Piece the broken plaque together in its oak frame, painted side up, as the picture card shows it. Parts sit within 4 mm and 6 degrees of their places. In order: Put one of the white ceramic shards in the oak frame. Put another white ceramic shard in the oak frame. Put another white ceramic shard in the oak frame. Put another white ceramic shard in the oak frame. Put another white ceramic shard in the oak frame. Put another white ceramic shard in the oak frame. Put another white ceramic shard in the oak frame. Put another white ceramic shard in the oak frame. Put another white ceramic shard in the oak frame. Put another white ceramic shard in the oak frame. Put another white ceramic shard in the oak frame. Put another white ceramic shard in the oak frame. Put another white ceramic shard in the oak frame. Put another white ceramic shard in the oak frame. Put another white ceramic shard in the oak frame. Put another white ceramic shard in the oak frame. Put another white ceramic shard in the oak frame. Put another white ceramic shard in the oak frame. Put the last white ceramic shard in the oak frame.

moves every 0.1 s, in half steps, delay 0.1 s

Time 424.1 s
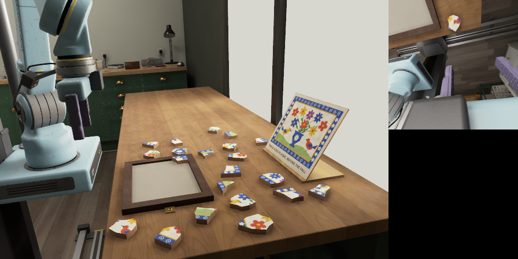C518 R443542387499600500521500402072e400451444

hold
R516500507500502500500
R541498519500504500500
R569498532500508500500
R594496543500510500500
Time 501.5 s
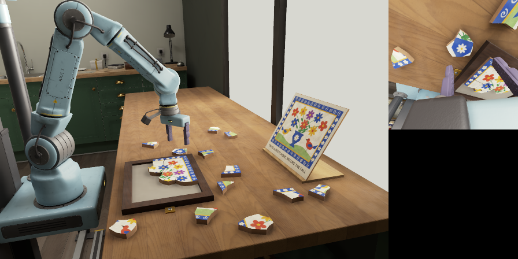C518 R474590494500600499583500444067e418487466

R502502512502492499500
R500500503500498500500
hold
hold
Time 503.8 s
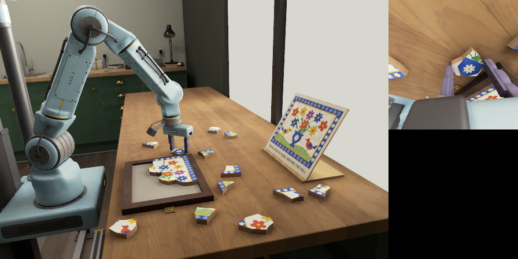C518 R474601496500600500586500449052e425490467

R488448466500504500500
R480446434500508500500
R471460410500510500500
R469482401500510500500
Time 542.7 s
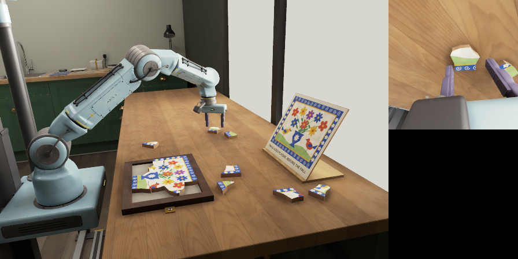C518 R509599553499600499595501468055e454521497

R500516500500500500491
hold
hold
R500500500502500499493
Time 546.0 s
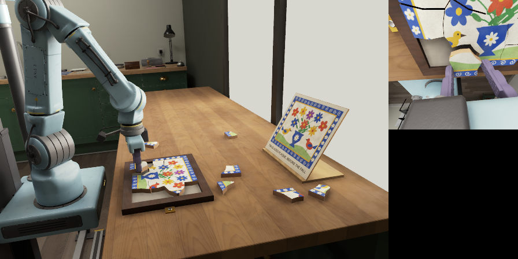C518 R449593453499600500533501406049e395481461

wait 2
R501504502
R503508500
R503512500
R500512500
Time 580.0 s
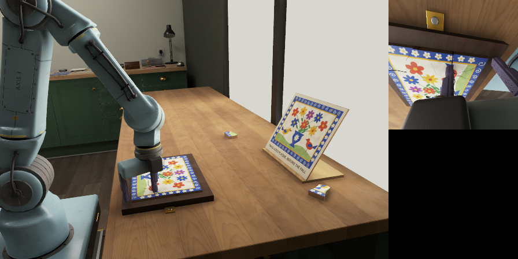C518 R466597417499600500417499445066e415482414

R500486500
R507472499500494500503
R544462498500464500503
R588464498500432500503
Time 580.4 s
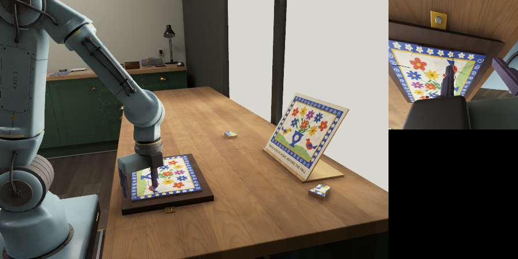C518 R468593417499600500419499441069e413481413

R611476498500416500500
R611488498500412497500
R616496497500408497500
R616500497500408500500e587536481
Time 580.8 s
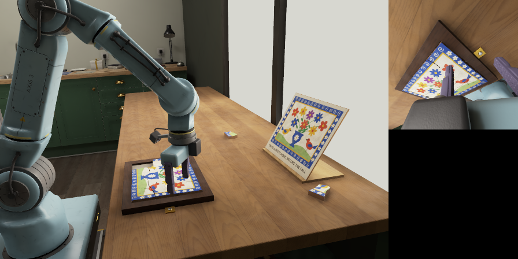C518 R491588417500600500469500405070e425485413

R618500497500406500500
R621500497502404499500
R620500498500404497500
R616502497500408497500
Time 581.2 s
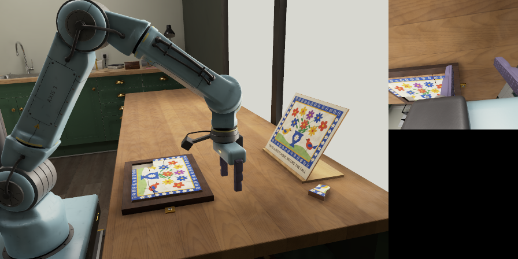C518 R516588416499600500538501408070e444494409

R616500497500408500500
R613502496500410500500
R606502497500416497500
R597502496500426497500
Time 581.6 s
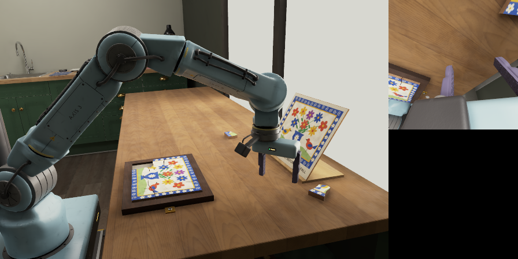C518 R541589415499600500588501453070e462509404

R586504498500432500500
R576508498500440500500
R564510500502450499500
R556508499500456497500
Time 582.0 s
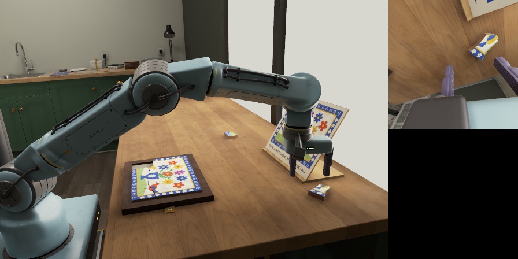C518 R558590414499600500600501498070e477527404

R541510500499468498500
R523506500500482500500
R510504500500492500500
hold
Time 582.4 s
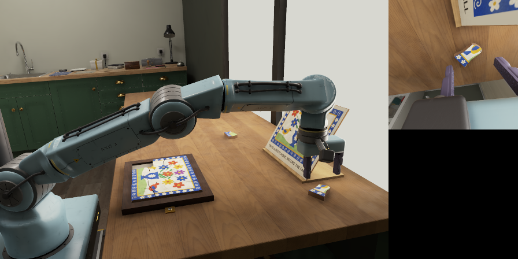C518 R566591414499600500598501518070e484541407

hold
hold
R498518501
R498538501500500500496
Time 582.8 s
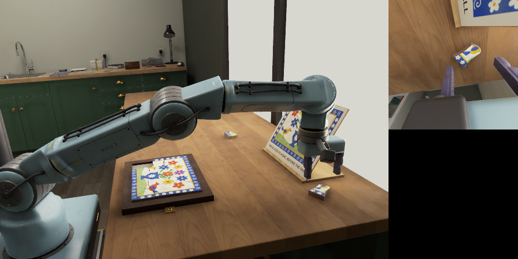C518 R566592414500600500598500519070e485542407

R500546500
R500540500
R500526500
R500512500500500500491
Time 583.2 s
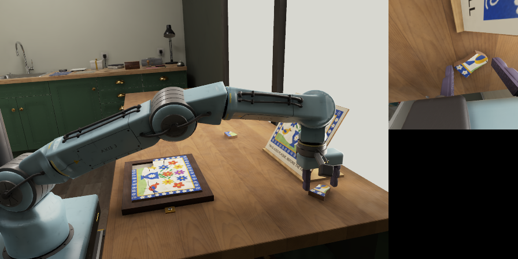C518 R566601414499600500598501519066e485543406

R500504500
hold
R500502500500500500495
hold
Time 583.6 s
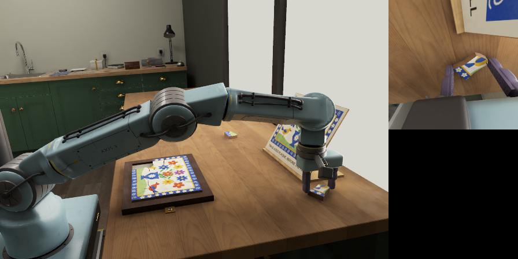C518 R566601414500600500598500519059e485543406

hold
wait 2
R500484500
R494466502500502500500
R473454514500514500500
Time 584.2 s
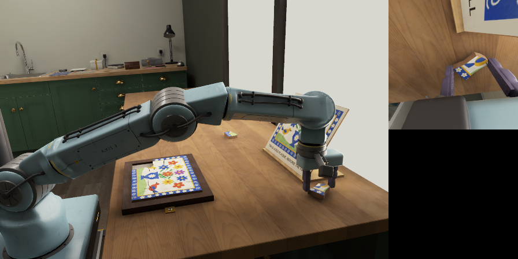C518 R565598415500600500598500518059e484541406

R449452526500528500500
R435454534500534500500
R426470539500540500500
R419488543500544500500
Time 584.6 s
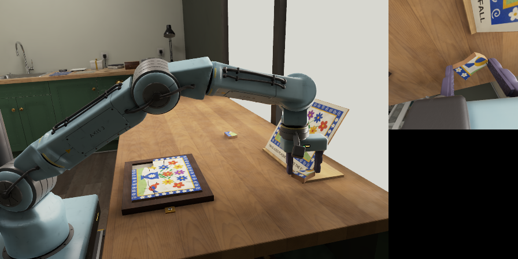C518 R555590420500600500600500498059e477527406

R410496547500550500500
R399498553501556502500
R388500559501562502500
R381498560500564500500
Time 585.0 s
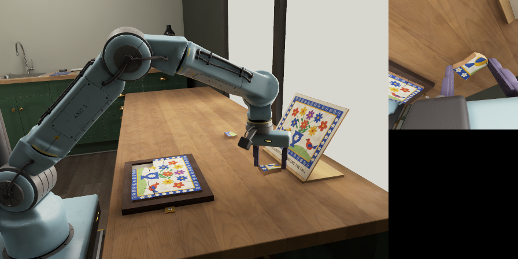C518 R534589431500600500591500459059e463509409

R384500557498562501500
R384502560500564503500
R386502559501564502500
R384500560500564500500
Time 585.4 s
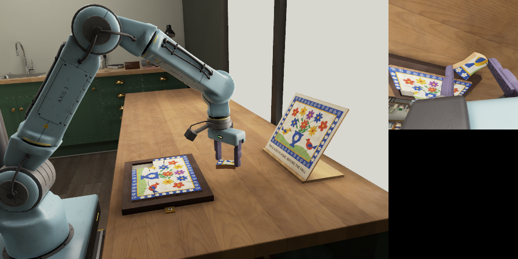C518 R509589444500600500563500422059e446496417

R384500560498562501500
R386502559500562503500
R386502559500564503500
R384502560500564500500
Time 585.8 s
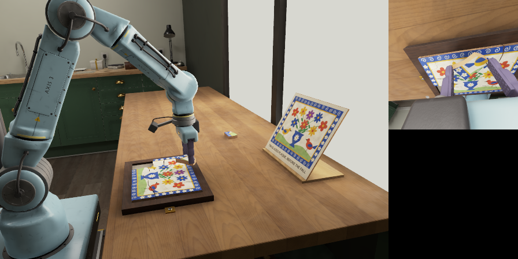C518 R484589457500600500520500402059e430488424

R395508554500558500500
R411516546500548503500
R434520536500538503500
R456516522500524500500
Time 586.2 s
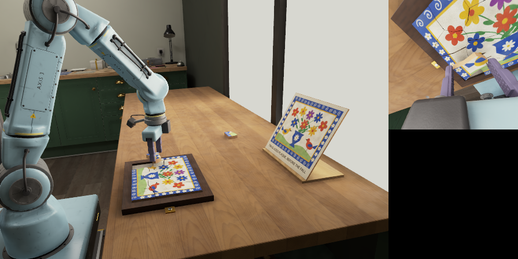C518 R463591468500600499480499402059e418484428

R479510512500512500500
hold
hold
hold
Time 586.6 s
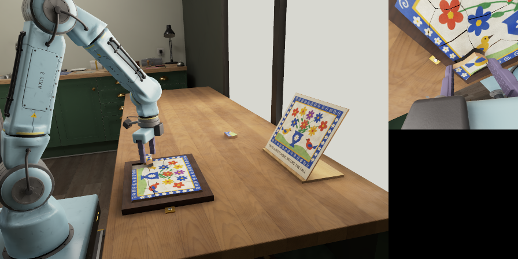C518 R459593470500600499472499404059e416484430

R500500500
R500502500
R500506500
R500510500
R500512500
R502512499
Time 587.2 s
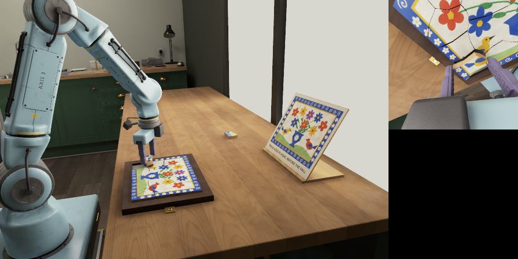C518 R459594470500600499472499404059e417485430

hold
R503502497
R503500497
R503502497
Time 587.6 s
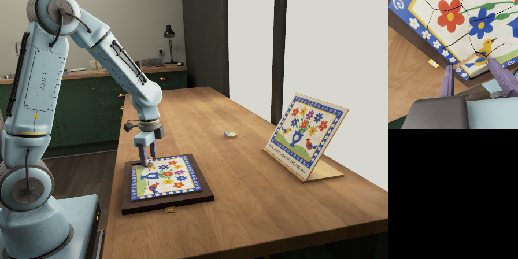C518 R459596470500600499472499404059e418485431

R502506499
R500508500
R501506502
R501502502500500500510
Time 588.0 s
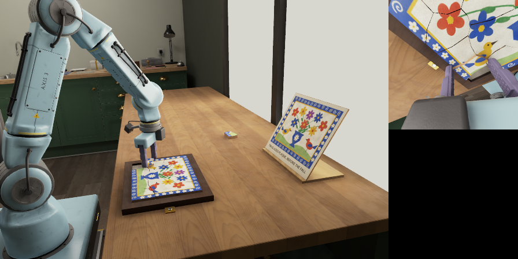C518 R460597469500600499472499404059e419486431

R501500502500500500506
hold
hold
hold
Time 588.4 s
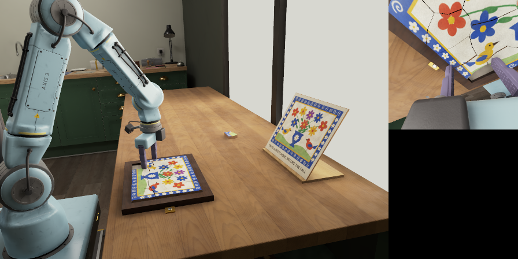C518 R460597470500600499472499404065e419486432

hold
R500482500
R500464500
R500452500
R500450500
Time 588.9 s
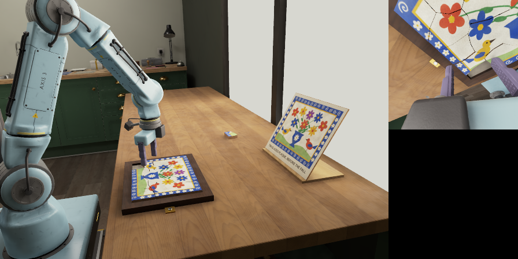C518 R460593470500600499472499404065e417485430

R497468500
hold
hold
hold
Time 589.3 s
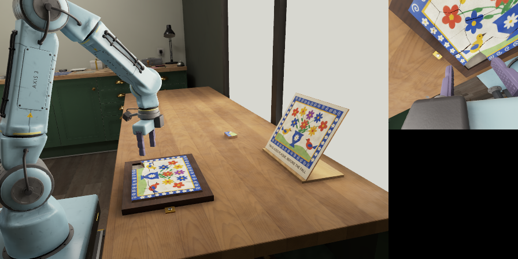C518 R460586470500600499472499404065e413483427

B500501500
B500506500
B500516500
B500528500
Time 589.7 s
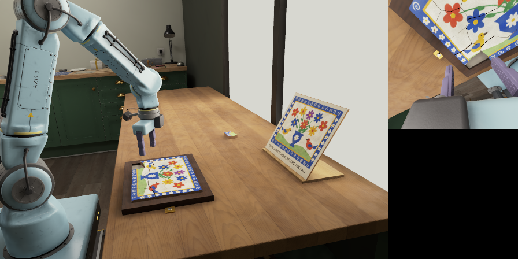C518 R459586472500600500472499404065e412483430

B500539500
B500547500
B500554500
R501500502 B500560500
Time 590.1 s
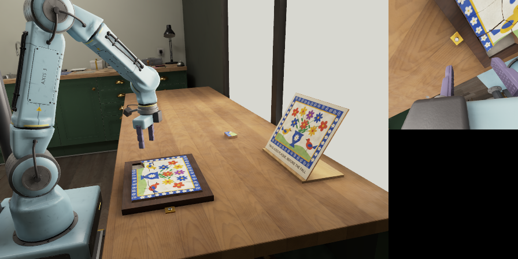C518 R455586491500600499472499404065e408483449

B500562500
B500564500
B500562500
B500560499
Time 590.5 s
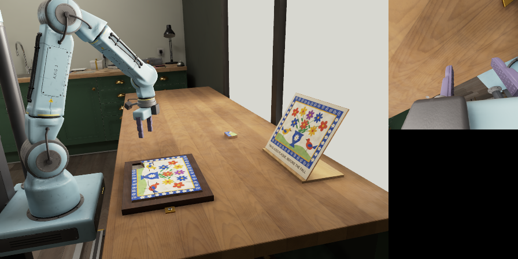C518 R450586515500600499472499404065e404483469

B500554500
B500547500
B500539500
B500528500
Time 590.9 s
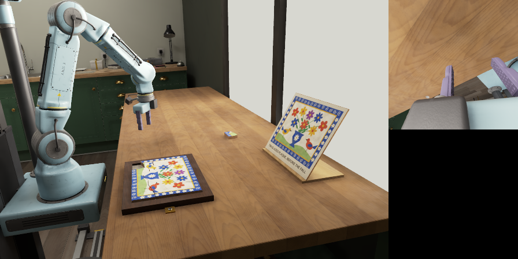C518 R446587538500600499472499404065e399483492

B500517500
hold
hold
hold
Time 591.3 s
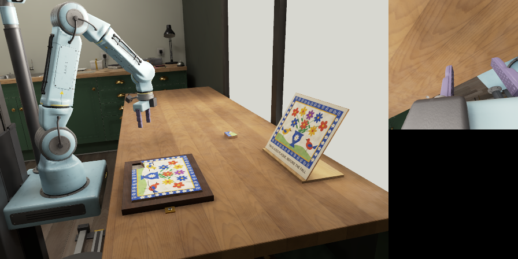C518 R444587543500600499472499404065e398483501

hold
hold
R526502500500496500500
R554502497500490500504
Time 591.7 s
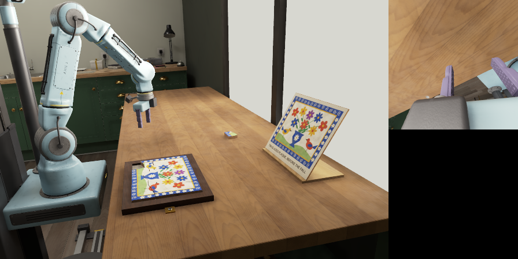C518 R445586543500600499473499404065e398483500

R584504496500486500500
R604504495500482500505
R620506496500480500500
R620506496500480500500
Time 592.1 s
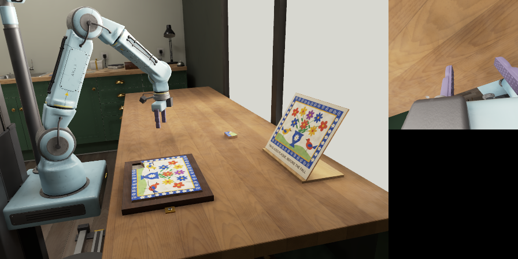C518 R464588542499600499484499401070e408487504

R623504496502478499500
R620504496502478499500
R621502494500480500500
R623500496500480500500
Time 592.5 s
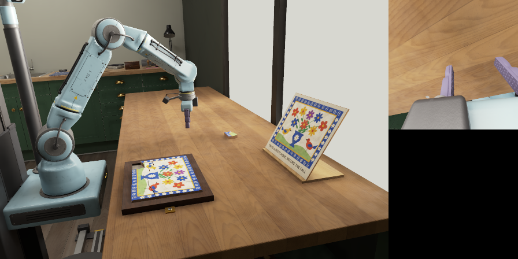C518 R491588541499600499500499400070e426496506

R621500497500480497500
R620502496500480497500
R601508495500482500500
R584510496500486500500
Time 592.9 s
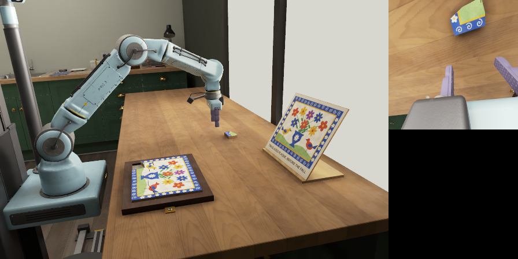C518 R516589540499600499515499401070e444510508

R556510499502490499500
R531508500
R513504500
hold
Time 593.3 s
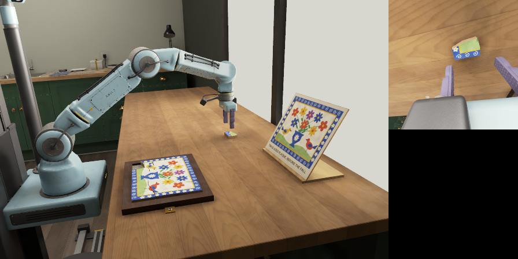C518 R527591540499600500521500402070e453521509

hold
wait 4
R499498498
hold
hold
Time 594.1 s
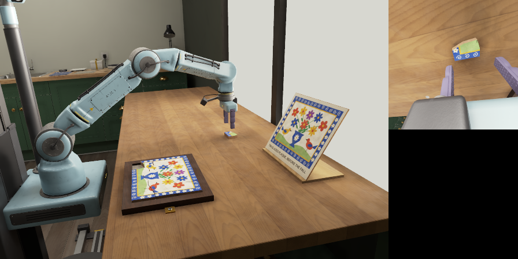C518 R527591539500600500521500402070e453521509

hold
R501520502
R501540502500498500493
R501548502
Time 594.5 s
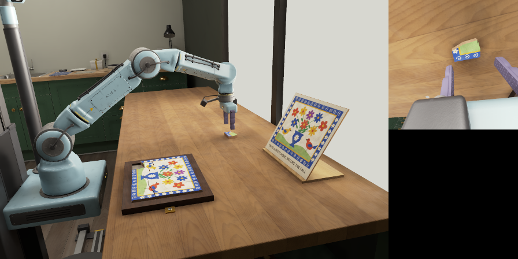C518 R527593539500600500521500402070e454522509

R500540500
R500528500
R500514500500502500491
hold
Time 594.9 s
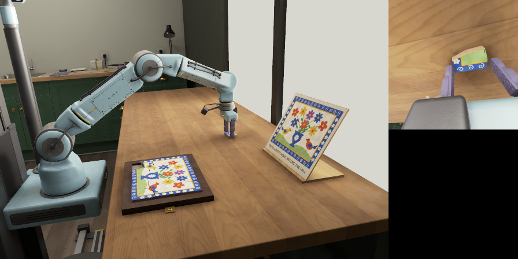C518 R527601539500600500522500402061e455524509

R500502500
R500502500500500500494
hold
hold
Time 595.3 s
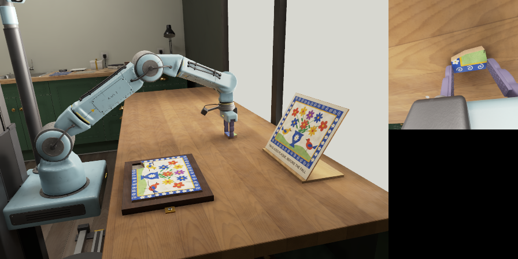C518 R527601539500600499521500402057e455524509

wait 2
R500484500
R495464497
R470446473
R443440448
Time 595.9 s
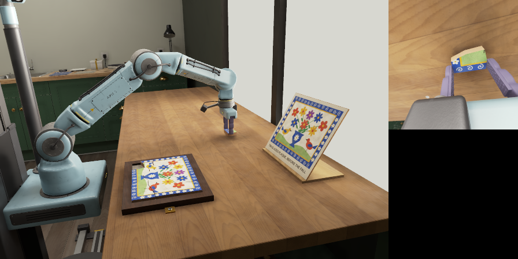C518 R526596539500600500521500402057e454523509

R422456432
R415480427
R410494421498498501500
R410496421
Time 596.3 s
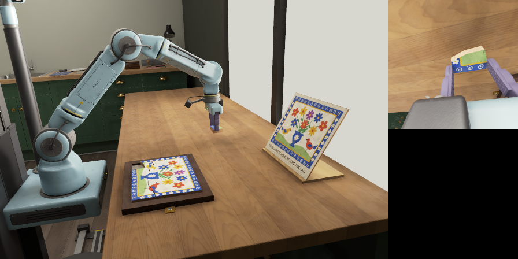C518 R507589521500600500522500402057e437501497

R412500422
R410500421
R412500420
R413500421
